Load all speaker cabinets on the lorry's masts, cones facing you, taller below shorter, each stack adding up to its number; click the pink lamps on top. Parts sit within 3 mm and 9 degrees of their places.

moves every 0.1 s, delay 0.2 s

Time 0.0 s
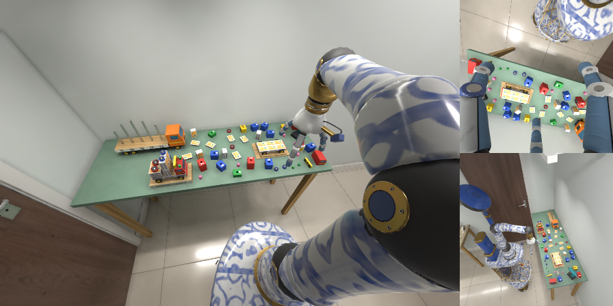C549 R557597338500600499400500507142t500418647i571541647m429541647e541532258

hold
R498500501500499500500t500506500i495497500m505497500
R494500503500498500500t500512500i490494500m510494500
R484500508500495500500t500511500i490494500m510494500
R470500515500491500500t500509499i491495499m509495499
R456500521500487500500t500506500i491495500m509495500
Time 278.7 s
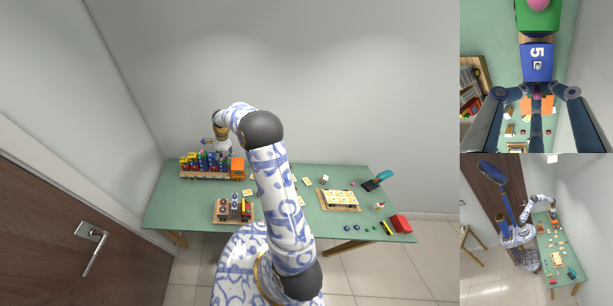C549 R491659378500600501555500584011t500488645i512506645m487507645e515556311

R501516500
R501518500
R501521500
R501523500
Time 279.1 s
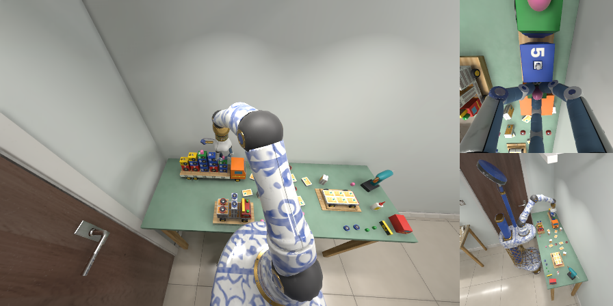C549 R491659378499600501555500584011t500489644i512507645m487508644e515557312

R500501502500500500500
hold
R500502501500500500500
Ri483491490m519491489
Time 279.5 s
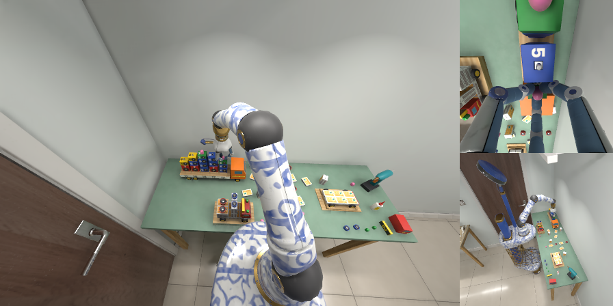C549 R491659378499600501555500584011t500488644i512507644m487508644e515556311

hold
hold
R501501499500500499500t500510495i488493493m514493493
R501499499t500503499i496498498m504498498
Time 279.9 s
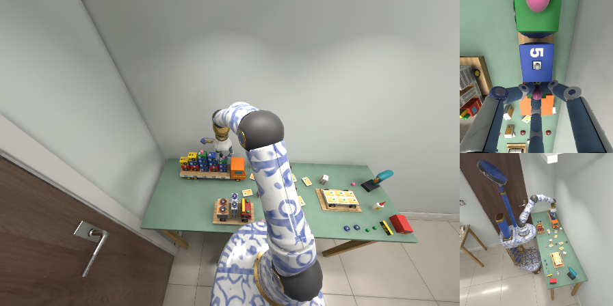C549 R491659378499600501555500584011t500488645i512507645m487507645e516556311

Rt500499500i500501500m499500500
Rt500499500i500501500m499500500
Rt500498500i501500500m499500500
R500500500t500498500i501500500m498501500
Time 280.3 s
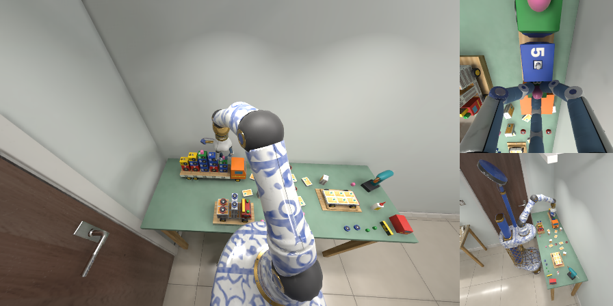C549 R491658377500600501555499584014t500487645i513508645m486508645e515556310

Ri501500499
hold
Rm501500500
hold
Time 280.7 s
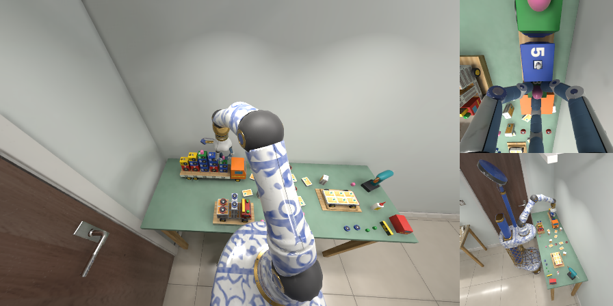C549 R491658377500600501555499584017t500485645i515508646m484509645e515556310

R500499500t500497500i501501501m501500500
R500497500t500496501i502501502m499501501
R501490500499500500500t500496501i502502502m498501501
R501484500t500501501i500500501m500500501
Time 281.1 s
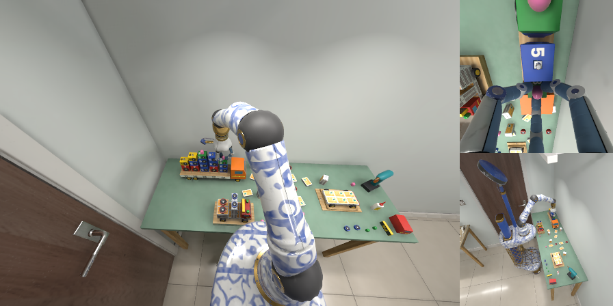C549 R491658377500600501555499584018t500484645i515509645m484509645e515556310

R501486500t500503501i496498501m503498501
R500491499t500504500i496497500m504498500
R500496500t500505500i495497500m505497500
Rt500502499i497498498m503498498
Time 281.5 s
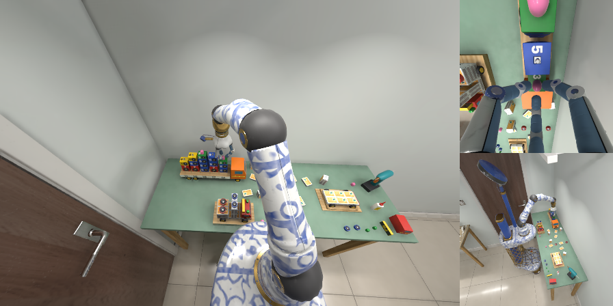C549 R491653377500600500555500584020t500483647i516509647m484509647e516554309

Rt500505498i493496497m507496497
Rt500504500i496498500m504498500
Rt500503501m502499501
Rt500502501i498499501m501499501
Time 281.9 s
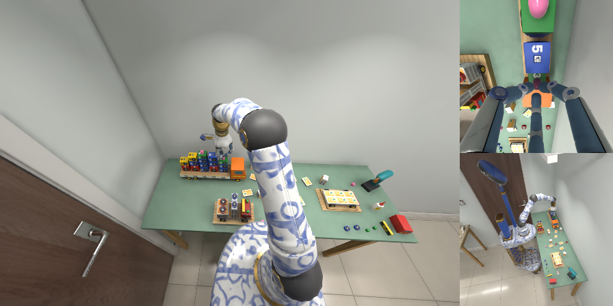C549 R491652377500600500555500584009t500487646i510506645m489506645e516554308

Rt500504501i496498501m503498501
Rt500505500i496498500m504498500
Rt500505500i496498500m504498500
Rt500504498i495497497m505497498
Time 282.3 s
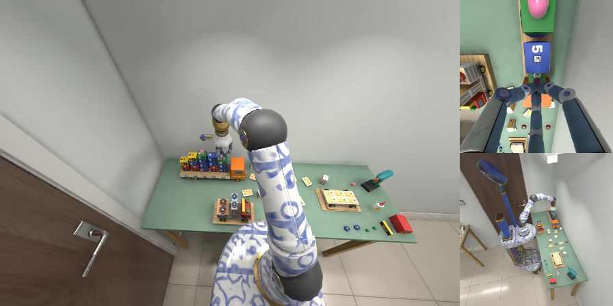C549 R491652377500600500555500584002t500491646i508504647m492505646e516554309

Rt500505497i493495496m506496496
Rt500506497i493495496m507496496
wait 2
R500501500
R500503500
R500504500
R500506499t500505497i493496496m506497497
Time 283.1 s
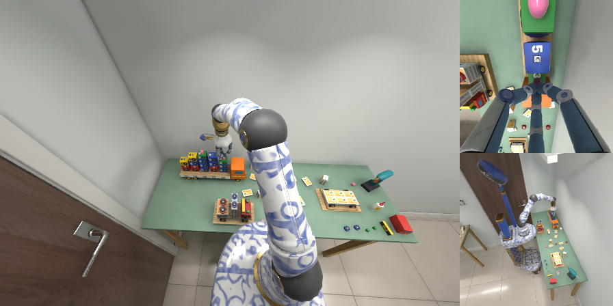C549 R491652377500600500555500584000t500493647i506504648m493504647e516554309

R500500500t500507496i491494494m509495495
Ri490494494
R500500500
Rt500507497
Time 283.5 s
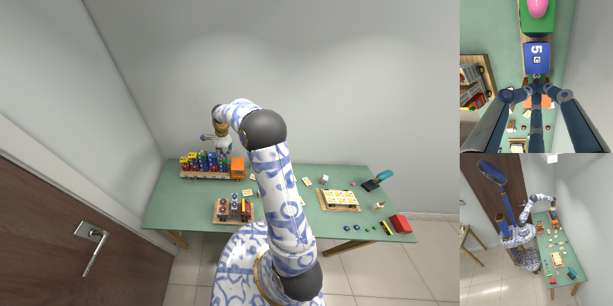C549 R491653378500600500555500584000t500493647i506504648m494504647e516555309

hold
hold
R500502499
R500505499t500505498i493496497m506496497
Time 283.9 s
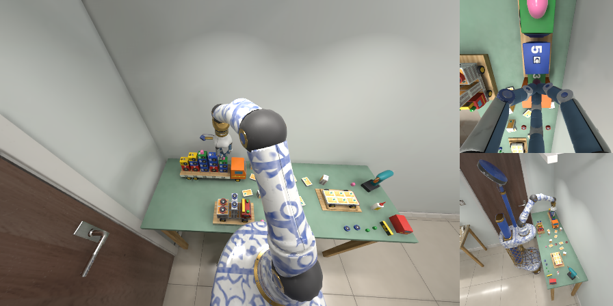C549 R491653378500600500555500584000t500493647i506504647m494504647e516555309

R500507499
R500509499t500506497i492495496m508495496
R500511499t500507496i490494494m509495495
R500513499499500499500
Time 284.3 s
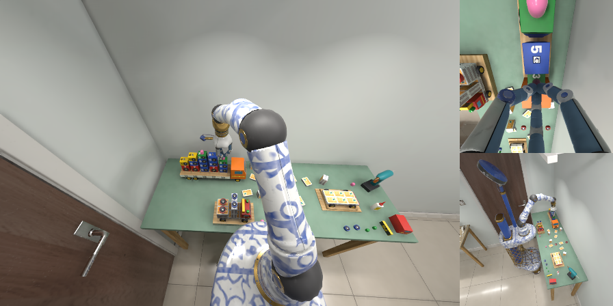C549 R491653378500600501555500584000t500493648i506504648m493504647e516555309

R500514499
R500514498
hold
hold
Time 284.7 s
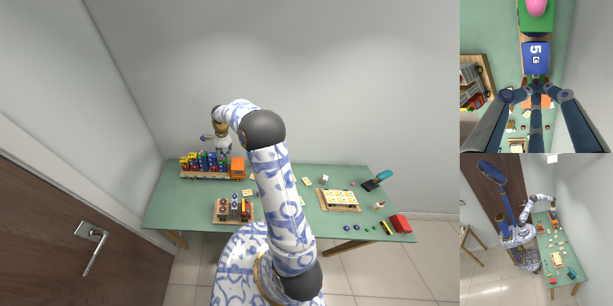C549 R491654378501600501555499584000t500493647i507504647m493503647e515555310

R500510499i490494495
R500505499
R500500498
R500495498
R500492499
R500491500
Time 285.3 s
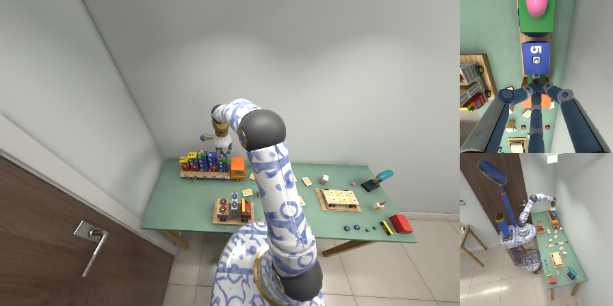C549 R491653378501600500555499584000t500493647i506504647m494504647e516555309

Rt500508496i489493494m510494494
R500498500t500509496i488493493m511493494
Rt500510495i487492492m512493493
Ri486492491m513493492
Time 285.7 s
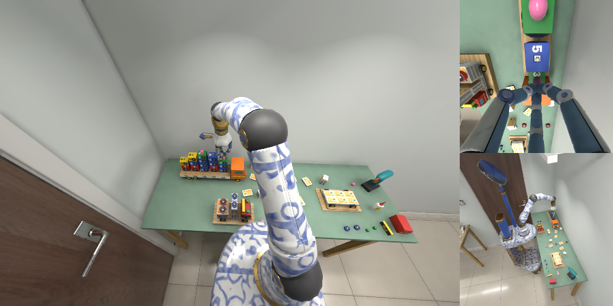C549 R491650377501600500555500584000t500493647i506504647m494504647e516554308

R501499500
R501496500t500505498i494496497m506497497
R501492500
R503493499500499500500t500504498m505497497
R510497499500498500500i494497496
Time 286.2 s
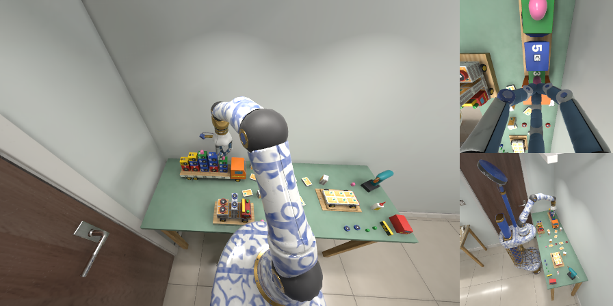C549 R491650377501600500555500584000t500493647i506504648m494504647e516553308

R526500498499497500500t500500498i498499497m501499498
R542500496499495500500t500491499i507504499m493504499
R555499495499493500500t500486499i512507499m488507499
R563499494499492499500
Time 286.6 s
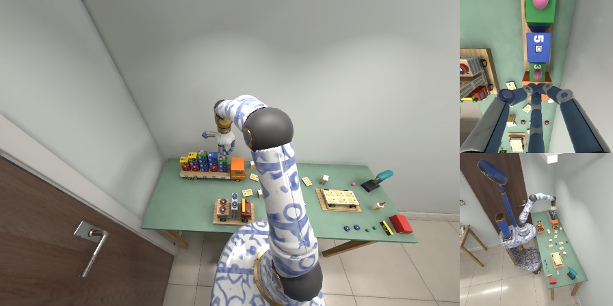C549 R497648377501600499552500585000t500492647i506504647m493504647e519552306

R567500494499492499500t500493500
R567500494499492499500t500498500
R566500494499492499500
R567500493499492498500
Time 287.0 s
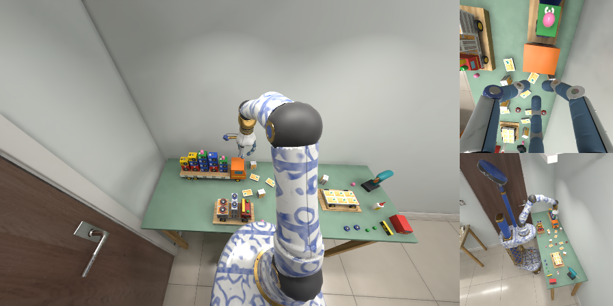C549 R522648374501600498543501590025t500479646i517510646m482510646e530547303

R567500493499492498500
R567500494499492499500
R566500494499493499500
R566500494499492498500
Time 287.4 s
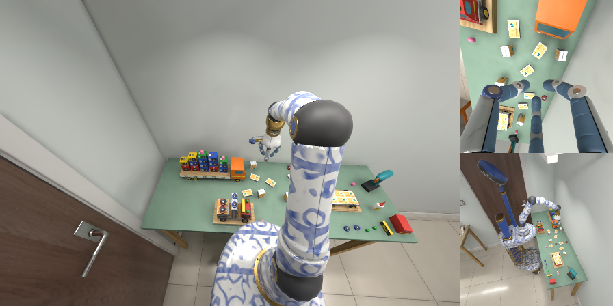C549 R550648371502600498532501595027t500479646i518511646m481511646e540546302

R567500493499492498500
R567500494499492499500
R566500494499492499500
R567500493499492498500
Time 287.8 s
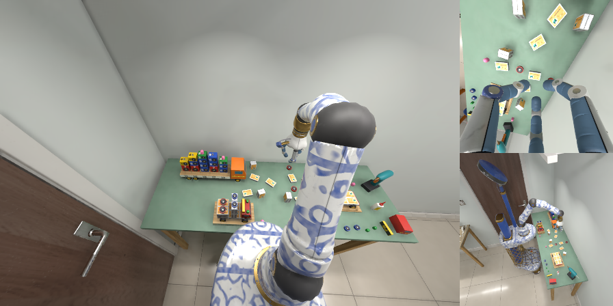C549 R578648368504600497520503598027t500479646i518511646m481511646e551547303

R566500493499492498500
R566500493500492498500
R567500493500492498500
R567500493500492498500
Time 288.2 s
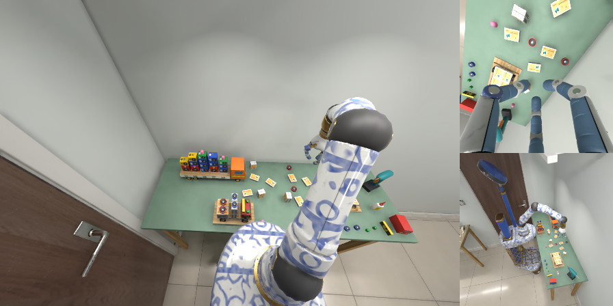C549 R607648365505600495509504600027t500479646i518511646m481511646e563553305

R566504494499492498500
R565509494499492498500
R559520495500493498500
R549528496501494499500
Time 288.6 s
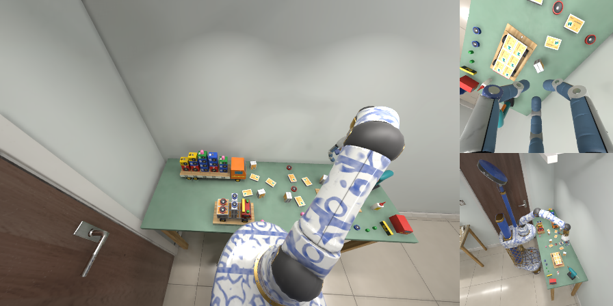C549 R635648362507600495497505600027t500479646i518511646m481511646e578563307

R532525498501496499500
R517516499500498499500
R506507500
hold
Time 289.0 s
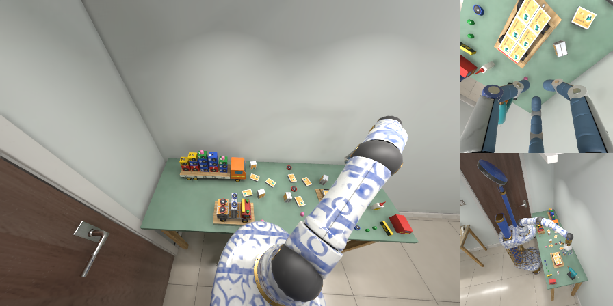C549 R656658360508600496488505599027t500479646i518511646m481511646e591578309

hold
hold
B500499500
B501492500
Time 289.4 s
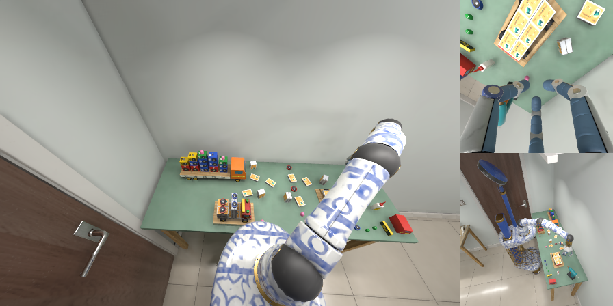C549 R658660360509600496487506599027t500479646i518511646m481511646e593580310

B501481500
B502469500
B503462500
B503461501
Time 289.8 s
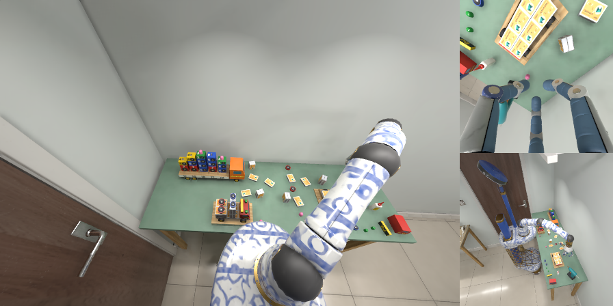C549 R658659360509599496487506599027t500479646i518511646m481511646e593580310

B502468501
B501479500
hold
hold
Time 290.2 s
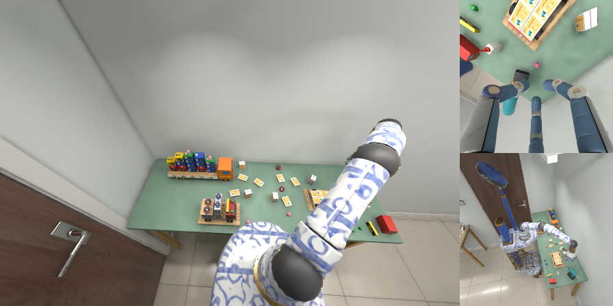C549 R657660360509600496487505599027t500479646i518511646m481511646e592580309

hold
hold
hold
hold
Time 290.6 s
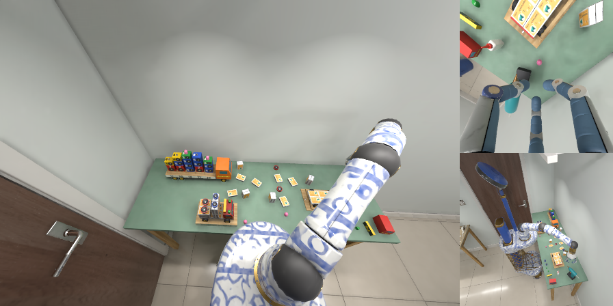C549 R658660360509600496487505599027t500479646i518511646m481511646e593580310

hold
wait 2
R499504500
R499510500
R499523500
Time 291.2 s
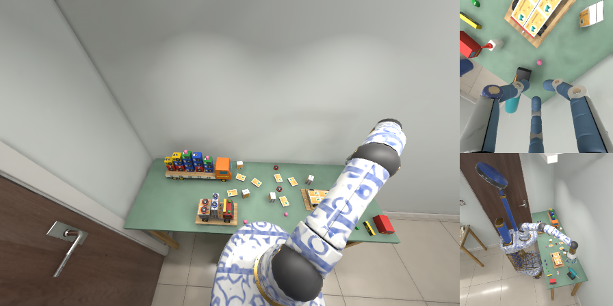C549 R658660360509600496487505599027t500479646i518511646m481511646e593580310

R500535500501501500500
R500542501
R500541500
R500529500
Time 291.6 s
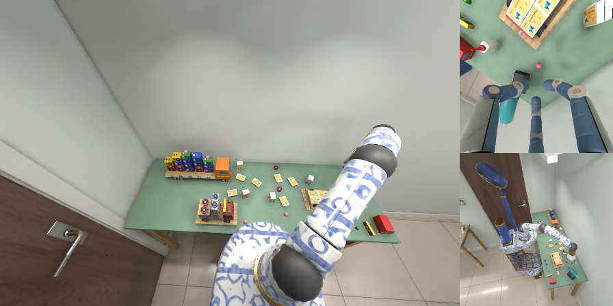C549 R657669360509600496488505599027t500479646i518511646m481511646e594583311

R500515500
R500505500
R500501500
hold
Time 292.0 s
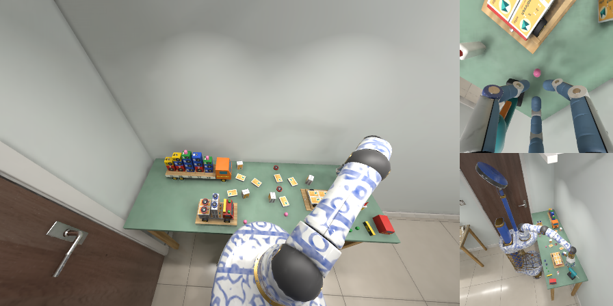C549 R657682360509600496488505599027t500479646i518511646m481511646e595589312

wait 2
R500501500
R500504499
R500511498500499499500
R501517498
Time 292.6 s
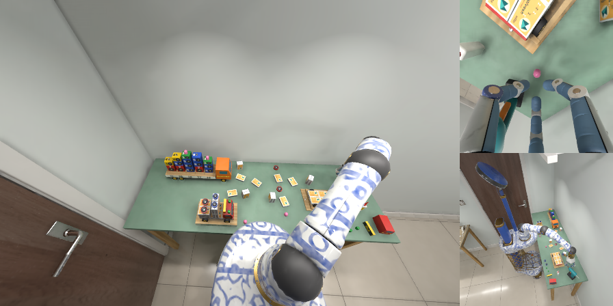C549 R657682360509600496488505599027t500479646i518511646m481511646e595589312

R501522498
R501524499
R500523499
R499520500t500502500i498499500m502499500
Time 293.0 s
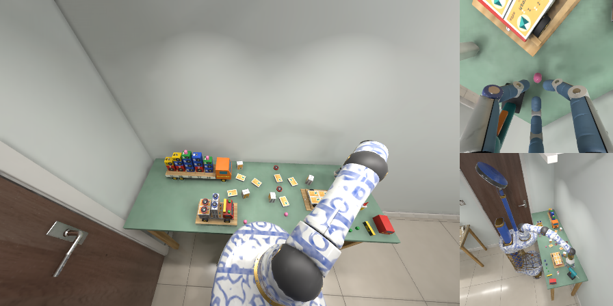C549 R658689359510599496487505599027t500479646i518511646m481511646e596592313

R500513500t500504500i496497500m504498500
R500507500t500504500
Rt500504500i497498500m504498500
Rt500502499i497498499m503499499
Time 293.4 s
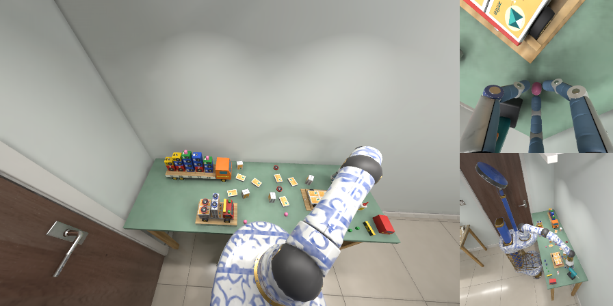C549 R657697359510599496488505599023t500480646i517510647m483510646e597597314

Rt500506497i492495496m508495496
Rt500504500i496498500m503498500
Rt500501500i498499499m502499499
Rt500506497i490495495m509495495
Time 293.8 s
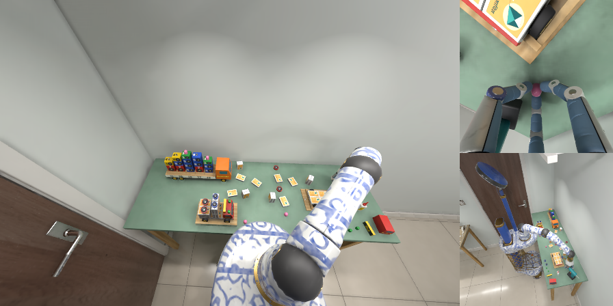C549 R658698359510599496488505599015t500484645i513507646m487508646e597598314

Rt500512493i483490489m517490489
Rt500514493i482489488m518490489
Rt500513493
hold
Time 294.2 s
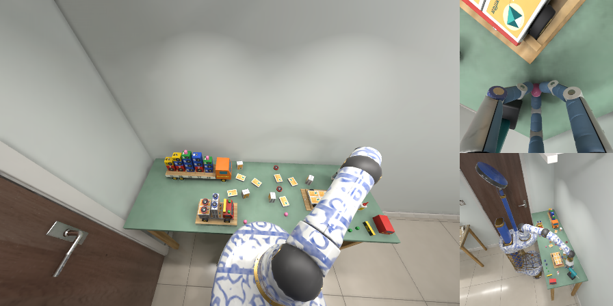C549 R658698359510599497488505599012t500486645i512507646m487507645e597598314

hold
R500496500
R499490500
R495476500
R489462501499501500500
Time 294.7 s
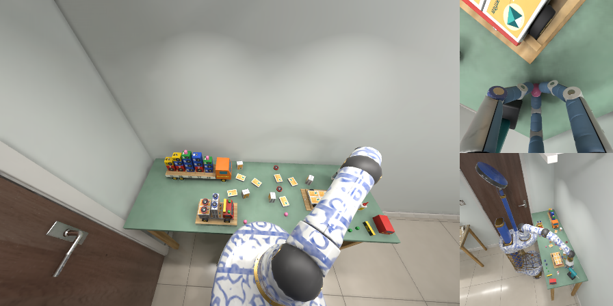C549 R658697359510599497488505599012t500486645i512507645m488507645e597597314

R473450502499502500500
R456443504500503500500
R442440506500505501500
R434441506499505501500
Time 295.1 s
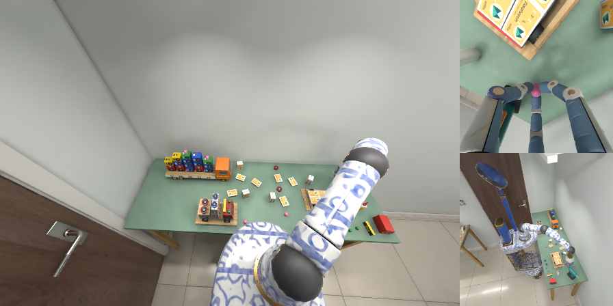C549 R652683360510599496489505599012t500486645i512507645m488507645e592584313

R431441506499505501500
R431444506499505501500
R431453506499506501500
R431465506499506501500
